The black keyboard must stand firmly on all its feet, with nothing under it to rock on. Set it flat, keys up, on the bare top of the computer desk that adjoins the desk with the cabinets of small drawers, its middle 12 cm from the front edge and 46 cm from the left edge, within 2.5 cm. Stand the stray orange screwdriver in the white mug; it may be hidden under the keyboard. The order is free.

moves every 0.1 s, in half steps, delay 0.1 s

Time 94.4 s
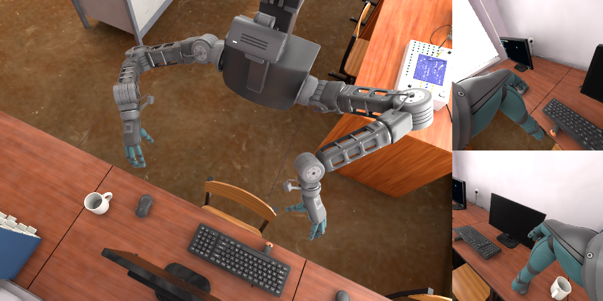C566 R436757363532590471485474404096t515488623i521606624m504606625r487607622e414765478 L572751298477596481437500578096t515512623i521394624m504394625r487393622e646684370

hold
R500504500 L500504500
R500512500e500512500 L500512500e500512500
R500524500e500526498 L500524500e500526500
R500536500e500538500 L500536500e500538500
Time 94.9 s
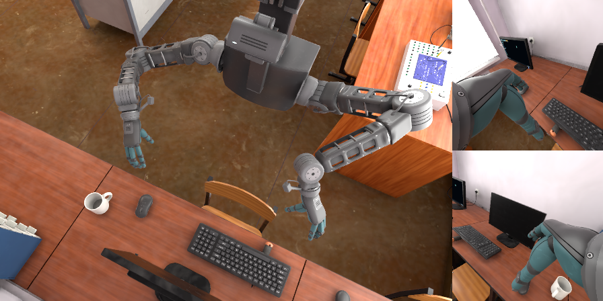C566 R436759362532590471485474404096t515488623i521606624m504606625r487607622e414766479 L572753298477596481437500578096t515512623i521394624m504394625r487393622e646685370

R500546500e500542502 L500546500e500542500
R500554500e502546506 L500554500e500546498
R500550500e502544504 L500550500e500544498
R500542500e500542502 L500542500e500540500
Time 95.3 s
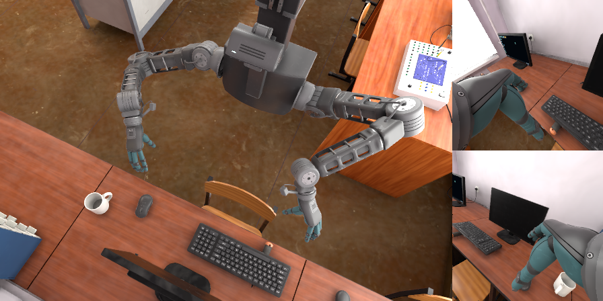C566 R436770363532590471485475404096t515488623i521606624m504606625r487607622e414775479 L572764298477596481437500578096t515512623i521394624m504394625r487393622e646693369

R500540500e500540500 L500540500e500540500
R500538500e500540500 L500538500e500540500
R500538500e500540500 L500540500e500540500
R500538500e500540498 L500538500e500540502
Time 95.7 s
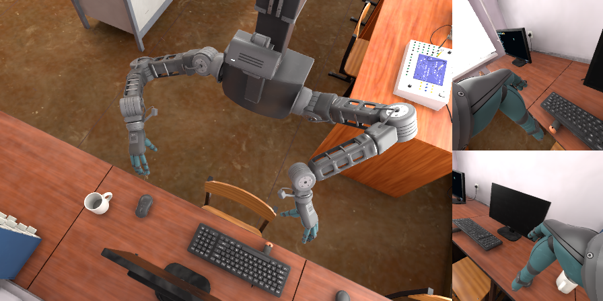C566 R436779363532590471485474404096t515488623i521606624m504606625r487607622e414783479 L573772298477596481437500578096t515512623i521394624m504394625r487393622e646702369

R500542500e500542500 L500542500e500542500
R500542500e500542500 L500542500e500542500
R500540500e500542500 L500540500e500542500
R500540500e500540500 L500540500e500542500
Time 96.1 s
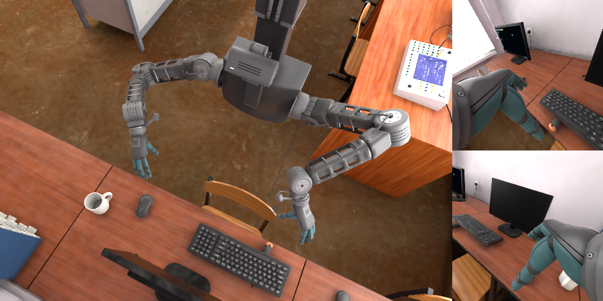C566 R436788363532590471485474404096t515488623i521606624m504606625r487607622e414792479 L573782298477596481437500578096t515512623i521394624m504394625r487393622e646711369

R500540500e500540500 L500538500e500540500
R500538500e500540500 L500538500e500540500
R500538500e500540498 L500538500e500540502
R500532500e498540496 L500534500e500540502
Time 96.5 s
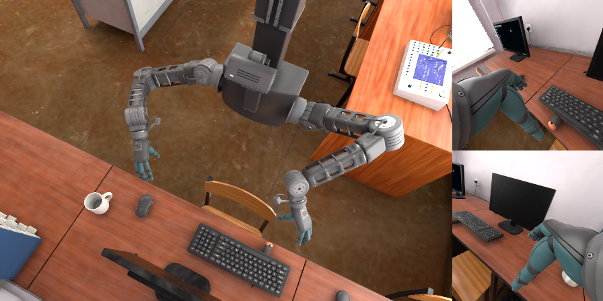C566 R436796363532590471485474404096t515488623i521606624m504606625r487607622e414801479 L573790298477596481437500578096t515512623i521394624m504394625r487393622e646720369

R500522500e498532494 L500522500e502532504
R500510500 L500508500
L500502500
hold
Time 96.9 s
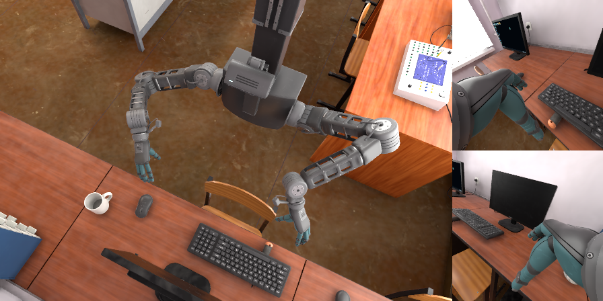C566 R436800363532590471485474404096t515488623i521606624m504606625r487607622e414807478 L573794298477595481437500578096t515512623i521394624m504394625r487393622e646726370

hold
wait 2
Lr500501500
Li501500500m501500500r500518501
Li502500500r501547490
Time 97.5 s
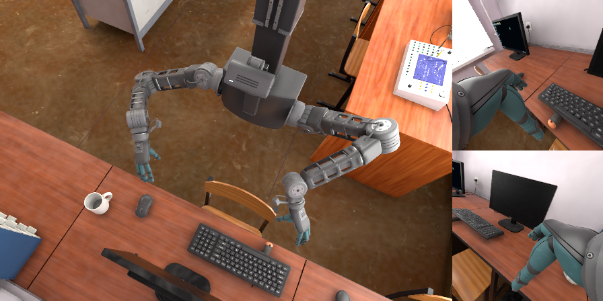C566 R436800363532590471485474404096t515488623i521606624m504606625r487607622e414807478 L573794298477596481437500578096t515512623i521394624m504394625r487394622e646726370

Li502500500m502500500r502563461
Lr502544450
Lr502518457
hold
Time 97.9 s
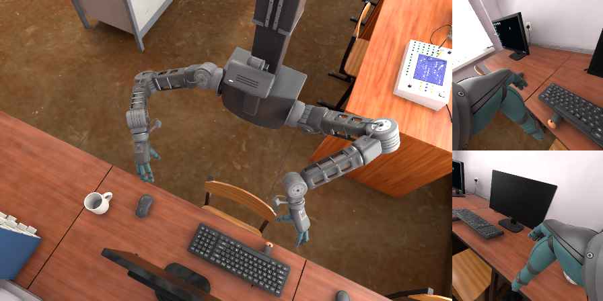C566 R436800363532590471485474404096t515488623i521606624m504606625r487607622e414807478 L573794298477596481437500578096t515512623i523394624m506394625r489459579e646726370

hold
Lr500500498
Rt500497499i500504498m500501499
Rt500490495i500512494m500508496r500504498
Rt500482489i500518489m500512492r500509495
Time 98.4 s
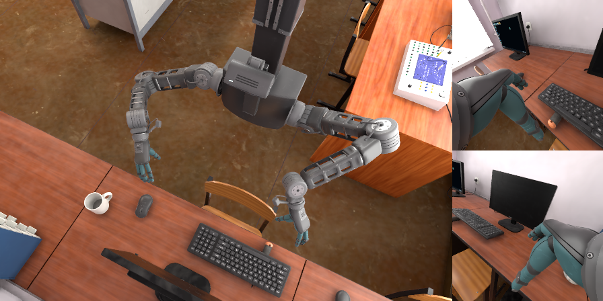C566 R436800363532590471485474404096t515487623i521606624m504607625r487607622e414807478 L573794298477596481437500578096t515512623i523394624m506394625r490460567e646726370

Rt501481486i500522484m500519487r500518488
Rt503486488m500513490r500519486
Rt500492493m500512491
Ri500503496r500507493
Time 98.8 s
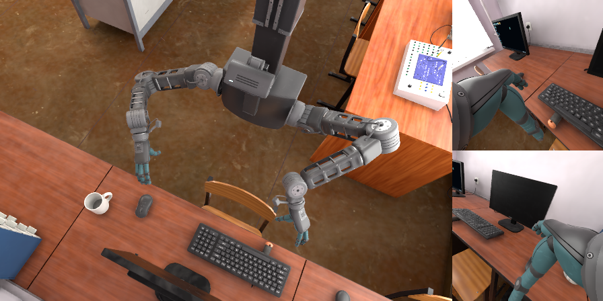C566 R436800363532590471485474404096t517466608i521628610m504625612r487626609e414807478 L573794298477596481437500578096t515512623i523394624m506394625r490460567e646726370

Rr500503497
Lt500496501i501506501m500505500
R502502496 L500504498498504498500t500488501i501515501m500512500
R506504492 L498506498498510496500i500514501m500512500
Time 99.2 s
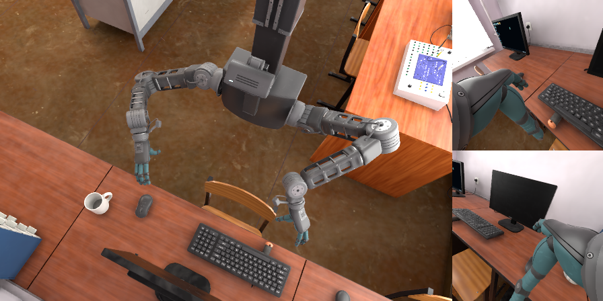C566 R436800362532590471485474404096t516463607i521629607m504630608r487631604e414807478 L572794298477596481437501578096t515510624i524399625m506397625r490460567e646726370

R508504492 L496512496496518492500t500487500i500511500m500512500
R508504490500502498500 L494516494492526490500t500488500i500504500m500512500
R511506484 L494520496490530488500t500494500i500504500m500505500
R517510477502502498500 L494520496490532488500t500494500i500504500m500505500
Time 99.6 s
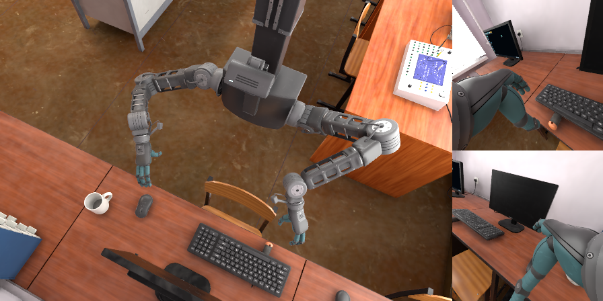C566 R437801360533590471484475405096t515463607i521629607m504631608r487631604e414808477 L572797297480596480450508586066t515494624i524412626m506413625r490460567e647727370

R521510473502504498500 L494520494490534488500t500497500i500504500m500503500
R523512471502504498500 L494520494491534486500t500492500i500502500m500504500r500500499
R525514471502504498500 L494520494491534486500t500499500i500501500m500501500
R525514467502504498500 L494520494490534488500i500501500
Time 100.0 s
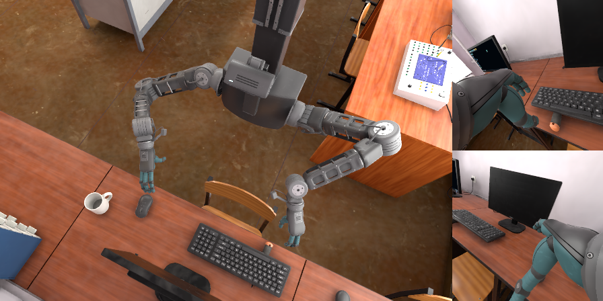C566 R442803354533590471482476405096t515463607i521629607m504631608r487631604e414811470 L570801296484596478475518595056t515488624i524416626m506417625r490460566e650730370

R527514465502504498500 L496520494490534488500
R529516463502504496500 L496518494489532486500
R529516461 L494518496489532486500
R529516463500504498500 L494518496490534488500
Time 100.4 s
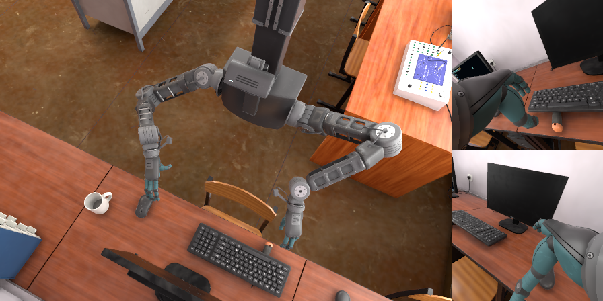C566 R448807347535590472479479405096t515463607i521629607m504631608r487631604e416814462 L569805295488596474501526596058t515489624i524416626m506416625r490460566e653733370

R529516463502504498500 L496518496490534488500
R529516463502504496500 L496518496492534488500
R529516463502504496500 L494518494491532486500
R529514463502504498500 L494518494489532486500
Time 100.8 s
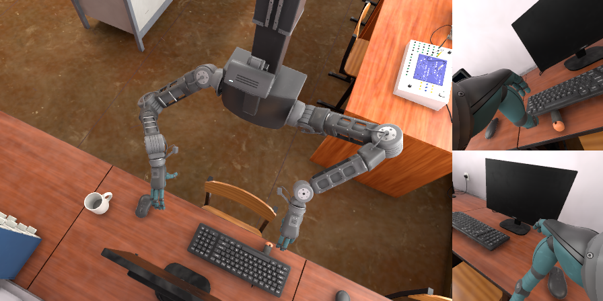C566 R454810339536589472476480405096t515463607i521629607m504631608r487631604e419817453 L568809294489595470528532591058t515489624i524417626m506416625r490460566e656737370

R529516463502504498500e523516459 L496518496490534488500
R529516463502506496500 L496518496490534488500
R531516463 L496518494489532486500
R529516463500504498500 L496520494491532486500
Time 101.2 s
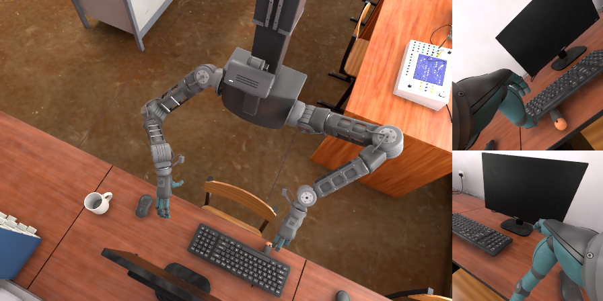C566 R460814331537589473472483406096t515463607i521629607m504631608r487631604e424820444 L567813293490593465552534578058t515489624i524417626m506416625r490460566e657739370

R527514463500504498500 L494520494492534488500e506514496
R527516463502504496500 L496520496492534488500e508522496
R529516463502504496500 L496520496489534486500e506518494
R531518463502504498500 L496520494489534486500e498510490
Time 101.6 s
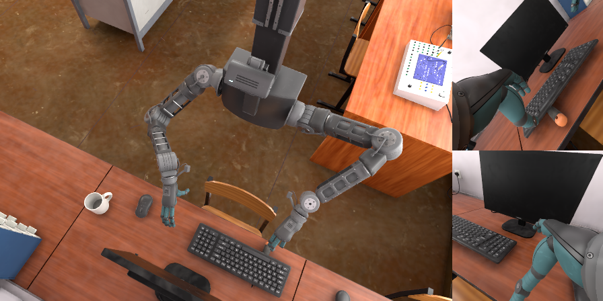C566 R466817322539588473469484406096t515463607i521629607m504631608r487631604e428821436 L566817292490592461573533560058t515489624i524417626m506416625r490460566e658741369

R529516463502504498500 L494520494490532488500e494502488
R527520463502504496500 L496522496492532488500e488496488
R527518463502506496500 L496522496491534486500e484490487
R529520465 L496522494489534486500
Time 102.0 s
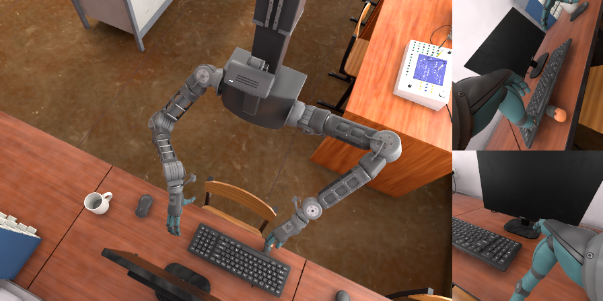C566 R472821314540588473466487407096t515463607i521629607m504631608r487631604e434822429 L565822291488590457588529537058t515489624i524417626m506416625r490460566e657742367

R527520465500504498500 L496520496490534488500
R525524465502504496500 L496522496492534488500
R525526467502504496500 L498522496491532486500
R525524467502504498500 L498520498489532486500
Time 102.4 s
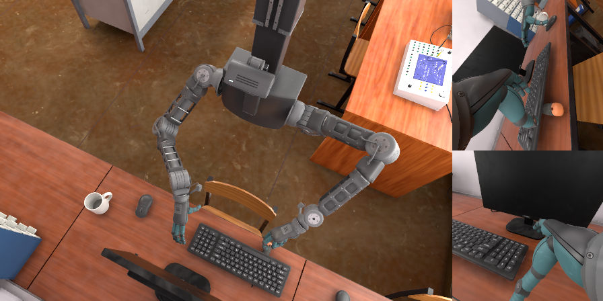C566 R478826307541587473463489408096t515463607i521629607m504631608r487631604e439823423 L564827290485588454597522511058t515489624i524417626m506416625r490460566e651739363

R523524471502504498500 L498520498489534486500e465484481
R519522475500504498500 L498522498489534486500e461484479
R515522479500504498500 L498522496489532486500
R515522479502504498500 L498520498492532488500
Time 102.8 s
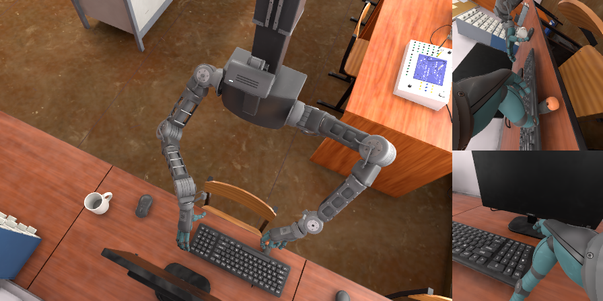C566 R483831301542587473460491409096t515463607i521629607m504631608r487631604e444823418 L564831289482586451598512485058t515489624i524417626m506416625r490460566e644736359

R513518484 L498520498492532488500
R508510490e514508493 L498518496492530488500
R504508494e512508498 L498514498494524490500
R504510494500502498500 L498510500496516494500
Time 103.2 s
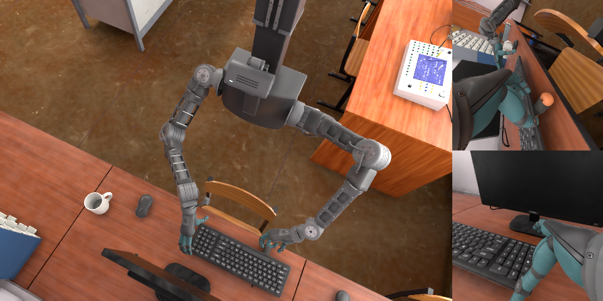C566 R485834298542587473459492409096t515463607i521629607m504631608r487631604e448824416 L563835289478584451593502463058t515489624i524417626m506416625r490460566e638735355

hold
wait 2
R500500500
Lt500495500i500504500m500505500
R504510498 L500506498i500505500
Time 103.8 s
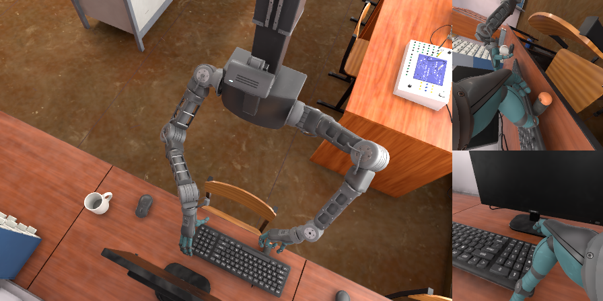C566 R485835297543586473458492410096t515463607i521629607m504631608r487631604e449825416 L563836289477584451591500458058t515489624i524417626m506416625r490460566e636735354

R508520498 L498516498t500495500i500505500m500505500
R510530496 L496524498t500497500i500502500
R510536496e500502502 L494528498t501487498i499506499m500506498r500500498
R510536498e490496502 L494532496t500497500i500503500m500502500r500500501
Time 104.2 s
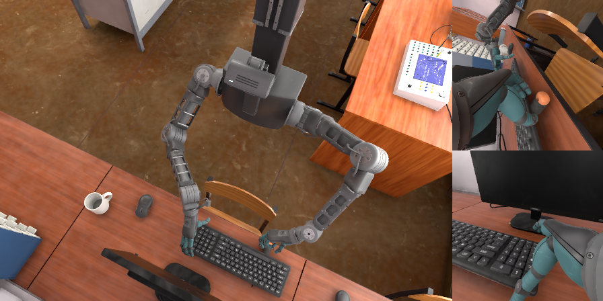C566 R487839296543586473458492410096t515463607i521629607m504631608r487631604e450826416 L563839289477584451591500458048t515484624i524422626m506422625r490460566e636737353

R506532500e492498502 L494532496t500502500i501500500m501500500r500500501
R504526500 L496526496t499506501i501498500m500498501
R504520500t499500500 L498518498i500498500
R502512500t498501500 L498510498
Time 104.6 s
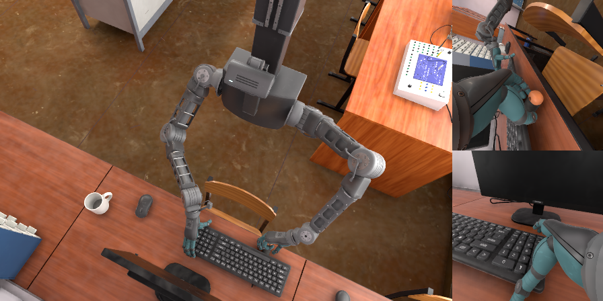C566 R488846296543586473458492410096t515463606i521629607m504631608r487631604e449826416 L561845288477584451591501458044t515482624i524424625m506423625r490460566e635742350

hold
hold
Rt499501500m500499500r500499501
Ri500495504 Lt500495500i500505500m500505500
Rt500501500i500488510 Lt500487500i500512500m500512500
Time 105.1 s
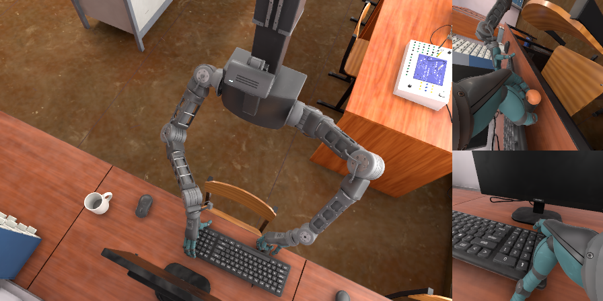C566 R489847296542586473458492410096t515463606i521629607m504631608r487632604e449826417 L561847288477584451591501458045t515483624i524423625m506423625r490460566e635743349

Rt500500501i500488510 Li500512500m500512500
Rt500504504i500501499m500498502
Rt499505505i500502497 L502500500500500498500t501494498i499502499m500502498r500500499
Rt499508506i499499499m500495503r500499501 Lt502480493i498508497m500507496r500500497
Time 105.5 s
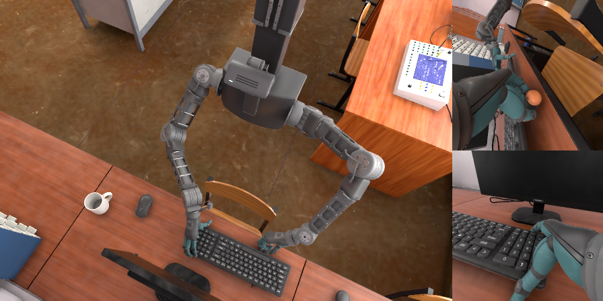C566 R488847296542586472458492410096t516463606i522622614m504630608r488631604e449826417 L561846288477584451591501458029t515476625i524432626m506432626r490460566e635743349

Rt499506504r500498501 L502502500t503468487i498515495m500513493
Ri500498501 Li498516495m499515494r500500497
Rt499504502r500497502 Lt503468487i498519494m499518493r500500497
hold
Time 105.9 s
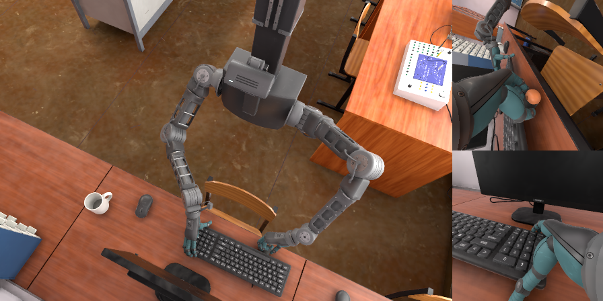C566 R488847296542586472458492410096t516466608i521622613m504630609r488631604e449826417 L561847288478584451591500458026t515472624i524431625m506432625r490460563e635743349

Lr500500497
R496504504 L502498506
R490504506 L504498512r500499497
R478504513 L511500522
R465504519 L515500531
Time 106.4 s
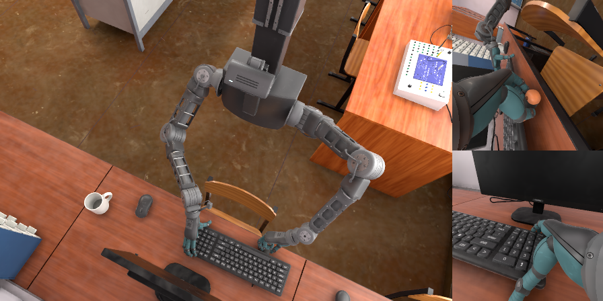C566 R488847296542586472458492410096t516466608i521622613m505630609r488631604e448826417 L562847289478584451591500458026t515472624i524432625m506432625r490459559e635743349

R453504526502500500500t499503502 L518500541r500499498
R447504530 L520502545
R445504530t499504503r499499500e471504535 L522502547
R447502530 L520500543500500500500
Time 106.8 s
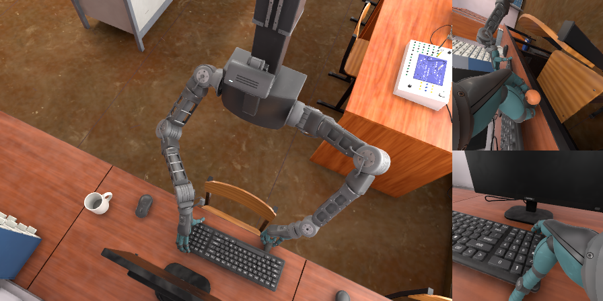C566 R479847301542586473458492409096t516468610i522622613m504627611r488629606e442826423 L565847296477584450591500458026t514472624i524432625m506432625r490458556e641742354

R449500530 L517500537
R447500528t500502502i499499501m500499501r500501500 L515502531
R445500528t500503502i500498501 L511502528
R445500530t500500501i500498503m500493507r500492507 L509500522
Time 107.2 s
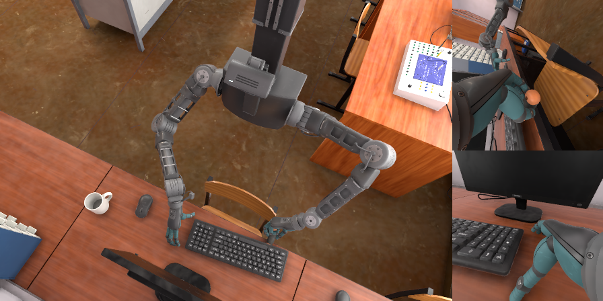C566 R467847307542586473458492410096t515472613i521622613m504625611r487629605e436826430 L569846304477584450591500458026t514473624i524432625m506432625r490458556e647741358

R447500530t500501501i500498503m500492508r500488510 L506488512
R449500528i500497503m500496504r500489509e477496533 L502476502
R453500524t500501501i500496503m500496502r500495504e481498529 L498464492
R465500517t500501501m500498501r500498501e487498522 L496464488
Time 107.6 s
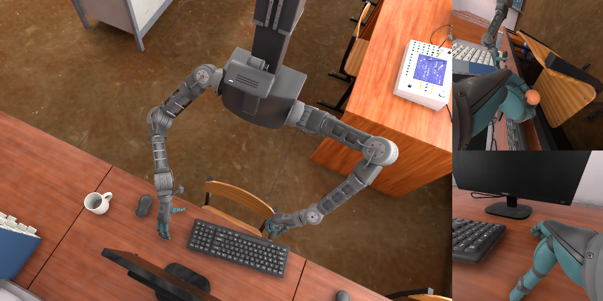C566 R456847314542586473458492410096t515473614i521619616m504619618r487619614e430825438 L570844307477584450591500458026t515473624i524432625m506432625r490458556e648739361

R482500509t500502501i500498501 L498476492
Rt500503502
Rt500509504i500494502m500496501
R502498500t500511505i500492503
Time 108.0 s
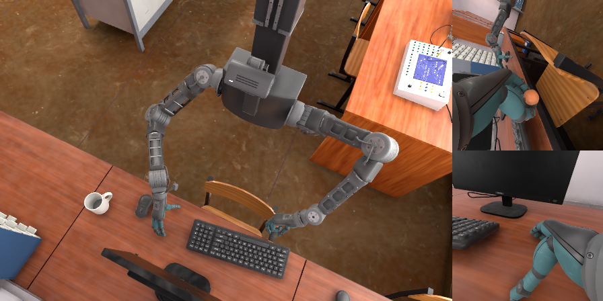C566 R451847316543586473458492410096t515476616i521616618m504617619r488618615e428824441 L570840306477584451591500458025t515473624i524432625m506432625r490458556e646735362

R508492496t498504502i500500499m500502498r500504498 L500504500
R516482491502498500500t497491495i500513492m500512492r500509493 L500508500
R531466485504496498500t499482488i500518488m500512491 L502514498
R545454476506494498500t500484488i500515489m500512491r500509492 L500518498
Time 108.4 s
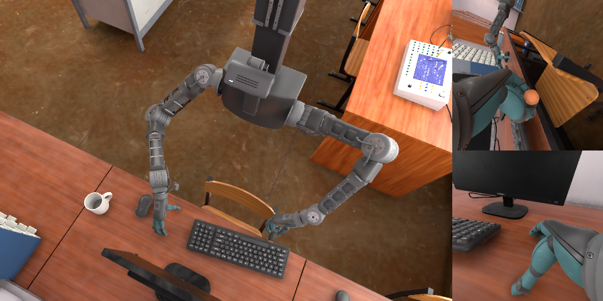C566 R453845316543587474459493409096t514480618i521615617m504618617r487622613e428824439 L570841306477584451591500458025t515473624i524432625m506432625r490458556e647736362

R559452470508492498500t502492492 L500518498
R567458466508492498500 L502518498
R571472461508494498500t501499499 L502516500
R575482461508494496500e542490438 L500510500
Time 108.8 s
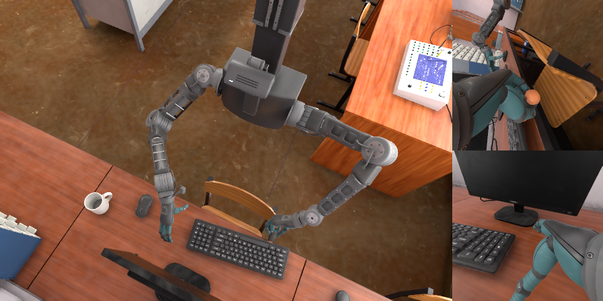C566 R465836310546587481463499407096t515464607i521630607m504630608r487630605e432820428 L570845306477584451591500458026t515473624i524432625m506432625r490458556e648739360

R577492461508492496500 L500504500
R577500459506492498500
R571508461506494498500
R563512468506494498500
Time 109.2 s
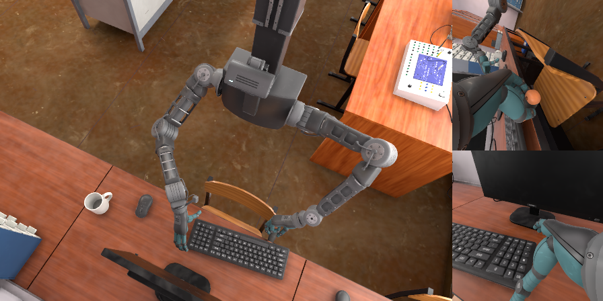C566 R481834302549587488469505405096t515464607i521630607m504630608r487631605e441817415 L570846306477584450591500458026t515473624i524432625m506433625r490458556e648741360

R545510478504496498500
R528508487502498500500
R512504494
R504502498500500500500
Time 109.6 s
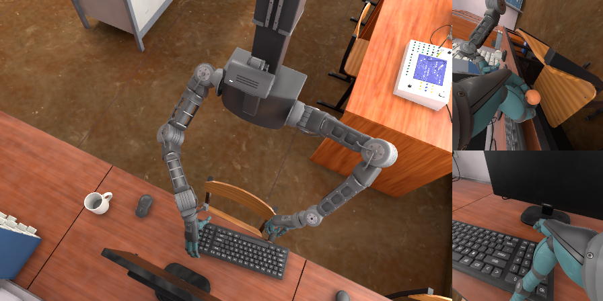C566 R491836297550586493472509404096t515464607i521630607m504630608r487631605e448815409 L570846306477584450591500458026t515473624i524432625m506433625r490458556e648741360

hold
hold
R498506504496500500500
R500514508490500502500
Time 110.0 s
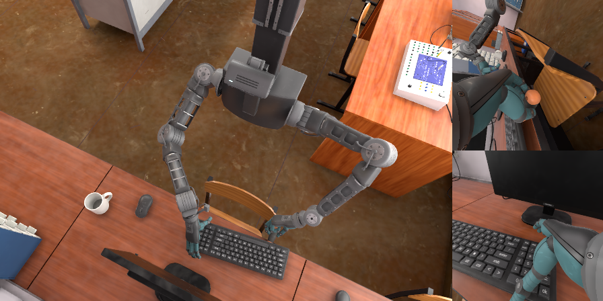C566 R492836297550586493472508404096t515464607i521630607m504630608r487631605e448815408 L570846306477584450591500458026t515473624i524432625m506432625r490458556e648741360

R500526512484502505500e493534530
R505532516480502507500 Lm500516494r500499500
R505532514482500505500
R504530510488500502500
